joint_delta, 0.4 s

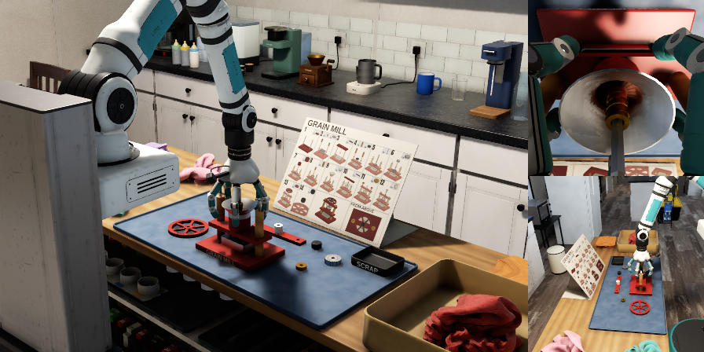R joints -5 43 115 1 22 -27, 515 44 124, 0 0 -100, 86 52 0, 108, tips 0 -62 147, 59 -19 147, 36 50 146, -36 50 147, -59 -19 147. Torso joints 880. Base. Camera -710 -1021 804, 73 59 -34, 63 -78 0

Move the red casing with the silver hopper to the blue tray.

R500515496500486500499i501500500m500500500r500500500l500500500
